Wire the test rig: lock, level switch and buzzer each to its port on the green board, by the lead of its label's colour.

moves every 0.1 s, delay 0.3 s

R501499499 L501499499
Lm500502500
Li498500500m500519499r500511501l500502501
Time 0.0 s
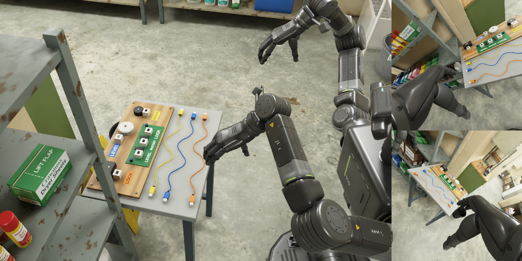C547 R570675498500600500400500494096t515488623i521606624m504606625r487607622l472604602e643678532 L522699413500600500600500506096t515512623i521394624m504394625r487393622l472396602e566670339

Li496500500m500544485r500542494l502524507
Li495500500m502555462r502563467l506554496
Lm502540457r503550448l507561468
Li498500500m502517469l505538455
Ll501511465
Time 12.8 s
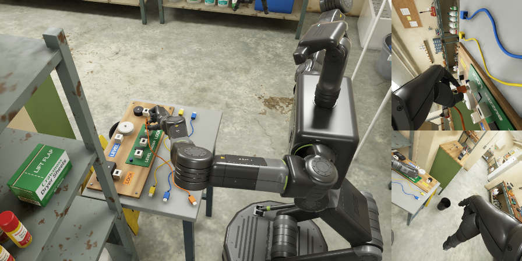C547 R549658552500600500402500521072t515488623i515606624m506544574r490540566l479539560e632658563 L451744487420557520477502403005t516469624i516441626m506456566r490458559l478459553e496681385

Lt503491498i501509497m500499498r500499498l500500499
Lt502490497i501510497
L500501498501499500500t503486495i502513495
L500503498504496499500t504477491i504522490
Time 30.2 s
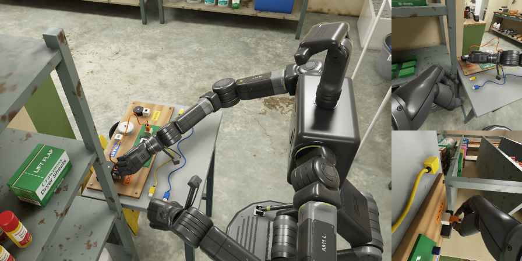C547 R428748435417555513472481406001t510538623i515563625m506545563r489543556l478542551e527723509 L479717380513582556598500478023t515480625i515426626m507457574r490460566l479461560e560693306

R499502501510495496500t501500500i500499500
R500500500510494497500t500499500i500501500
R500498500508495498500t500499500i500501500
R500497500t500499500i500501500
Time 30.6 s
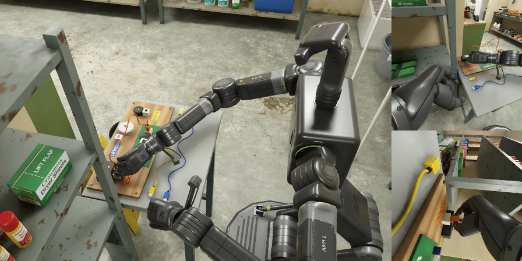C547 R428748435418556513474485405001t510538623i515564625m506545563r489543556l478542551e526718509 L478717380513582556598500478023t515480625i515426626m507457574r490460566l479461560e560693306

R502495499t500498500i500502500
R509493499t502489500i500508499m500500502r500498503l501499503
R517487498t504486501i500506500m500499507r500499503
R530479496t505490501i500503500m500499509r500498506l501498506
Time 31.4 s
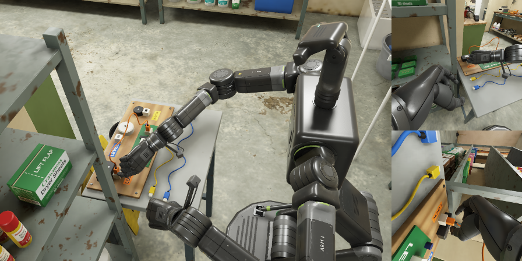C547 R437742433419557514479494402020t514522624i515572625m506543571r490541561l479540556e526714515 L478717380513582556598500478023t515480625i515426626m507457574r490460566l479461560e560693306

R522485499475521484500m500500501e503514494
R520489500476520484500r500500502l501500501
R520491501476520484500r500499501
R519494501476520484500
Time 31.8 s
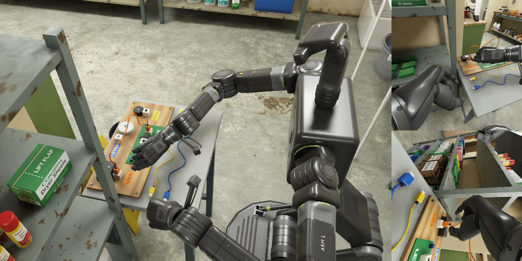C547 R451733432437576512451473417022t515521624i515573625m506543573r490541565l478539559e527719515 L478717380513582556598500478023t515480625i515426626m507457574r490460566l479461560e560693306

R519496500475521484500
R519497500475521484500
R519499501476520484500
R519501501476520483500
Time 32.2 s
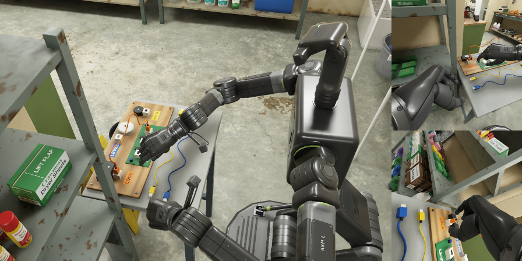C547 R460731432458591497423463448022t515521624i515573625m506543574r490540566l479539559e530727512 L478717380513582556598500478023t515480625i515426626m507457574r490460566l479461560e560693306

R519504500476520483500
R519508498476520484500
R518513497476521484500e516524487
R513520495477520484500e514519494
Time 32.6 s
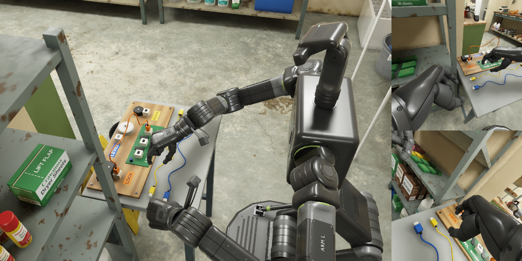C547 R469732431477594473405473485022t515521624i515573625m506543574r490540566l479539559e534736507 L478717380513582556598500478023t515480625i515426626m507457574r490460566l479461560e560693306

R508525493479518486500e515518494
R504527492486511491500e514517493
R501524491494505496500
R500515495
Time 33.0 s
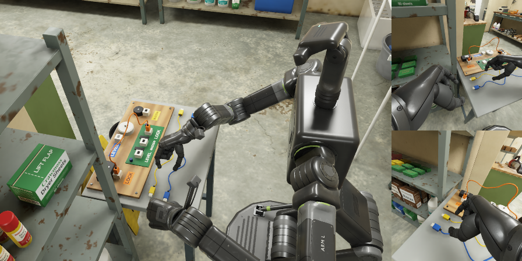C547 R474739427486584448402495519022t515521624i515573625m506543574r490540566l479539559e541745503 L478717380513582556598500478023t515480625i515426626m507457574r490460566l479461560e560693306

R500504499
hold
hold
hold
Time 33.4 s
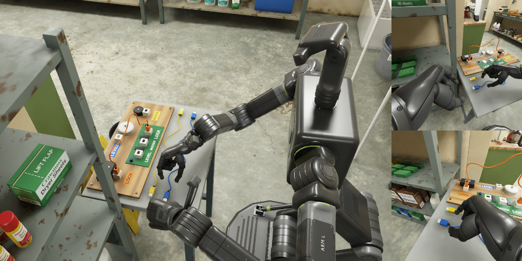C547 R475746425487582445403500524022t515521624i515573625m506543574r490540566l479539559e544749501 L478717380513582556598500478023t515480625i515426626m507457574r490460566l479461560e560693306

hold
R499499501
hold
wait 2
R500505496t500504500i500495500e497497502
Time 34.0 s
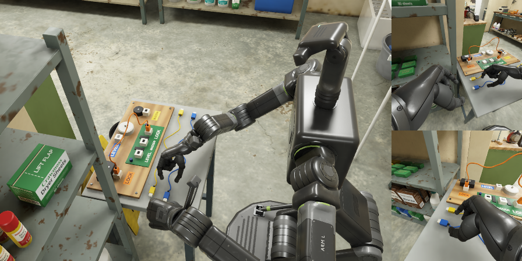C547 R474746425487582445403500524022t515521624i515573625m506543574r490540566l479539559e544749501 L478717380513582556598500478023t515480625i515426626m507457574r490460566l479461560e560693306

R499511492e495494504
R497518488t500501500i500499500e498497499
R496521486t500505499i500495499m500501499r500500499l500500499e499499496
R498520487t500501500i500498500m500501501r500500501l500500501e499500496
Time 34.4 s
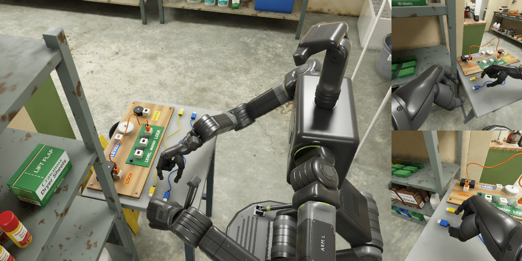C547 R474748423487582445403500523019t515522624i515571625m506543574r490540566l479539559e543748502 L478717380513582556598500478023t515480625i515426626m507457574r490460566l479461560e560693306

R499515491500499500500t500503500i500496500r500500501l500500501e497498500
R499507496t500502501i500497501m500500501e497497501
R500502500t500503500i500496500e499498501
Rt500504500i500495500
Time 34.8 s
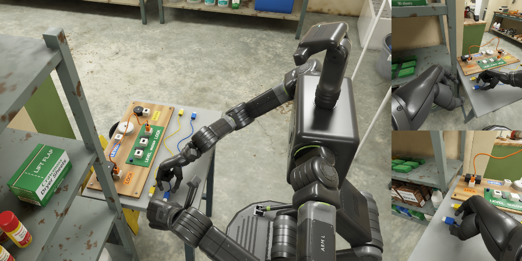C547 R473756418487582445403500523015t515526624i515567625m506544574r490540566l479539559e542747501 L478717380513582556598500478023t515480625i515426626m507457574r490460566l479461560e560693306

Rt499505500i500494500
Ri500495500
R500498501t499504500i500494500
R500491501t500502499i501496499e493492502
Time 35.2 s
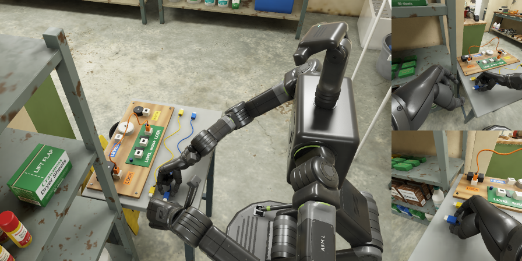C547 R472757417487582445403500523009t516529624i515563626m506544574r490540566l478539560e542747502 L478717380513582556598500478023t515480625i515426626m507457574r490460566l479461560e560693306

R500481501502498502500t500507498i501492497m500500498r500500498l500500498e488486504
R499471503509492506500m500500497r500500497l501500497e482478505
R498466506516486510500t501506498i501495498m500500497e479471507
R495467510521482513500m500500497r500500497l501501497
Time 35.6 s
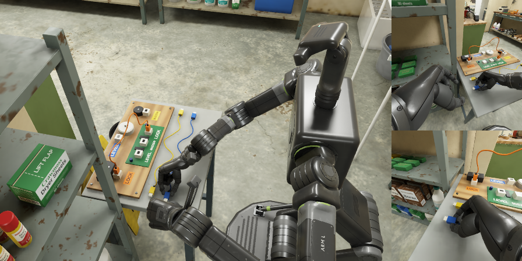C547 R472755417487582445403500523006t515530625i516559626m506544574r490540566l478539560e540744503 L478717380513582556598500478023t515480625i515426626m507457574r490460566l479461560e560693306

R493473514523480515500m500500497r500500497
R492480518524480515500m500500497l500500498
R491485519524480515500m500500497r500501498l500500498
R491489520523480515500
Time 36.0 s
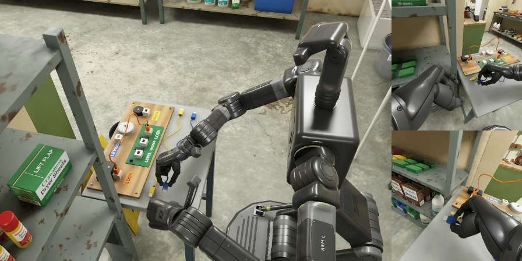C547 R470742422482592466402479495006t515531624i516559625m506544570r490540562l479540556e532732508 L478717380513582556598500478023t515480625i515426626m507457574r490460566l479461560e560693306

R492492520523480515500
R492494520523480515500m500500499r500501498l500501499
R492495519523480515500e498475521
R492496520523480514500e500480520
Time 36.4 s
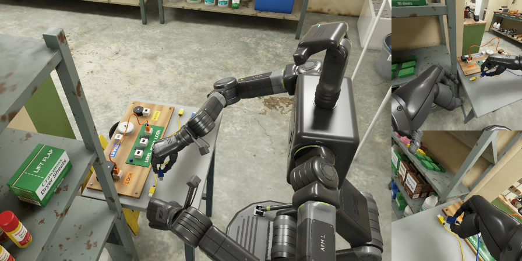C547 R466738429469595489413467463006t515531624i516559625m507544567r490541560l479540554e529721517 L478717380513582556598500478023t515480625i515426626m507457574r490460566l479461560e560693306

R491496522523480514500e503483520
R491497523524480515500t501506499
R490497524524480515500
R488499526523480515500
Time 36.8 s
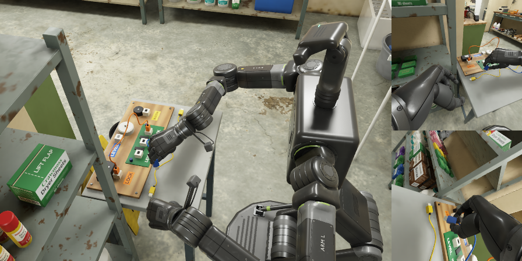C547 R461736438450586509436470429006t516531624i516559625m507544567r490542559l478541553e529712526 L478717380513582556598500478023t515480625i515426626m507457574r490460566l479461560e560693306

R484501528522480514500 L501499501
R479507527518484511500
R476512525513489508500
R480514516506494504500
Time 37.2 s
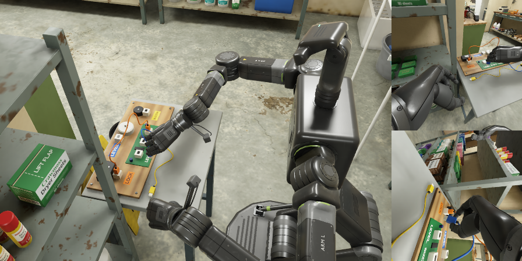C547 R455735449429568517465487407006t516531624i516559625m507544567r490542559l478541553e531704535 L478717380513582556598500478023t515480625i515426626m507457574r490460566l479461560e560693306

R486512508502498502500
R494506502
R499501501
hold
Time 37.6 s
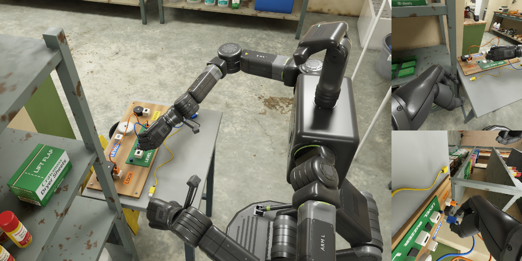C547 R446739457420558517480500402006t516531624i516559625m507544567r490542559l478541553e532702537 L478717381513582556598500478023t515480625i515426626m507457574r490460566l479461560e560693306

hold
hold
hold
R501503500501500500500
R501507499503500500500
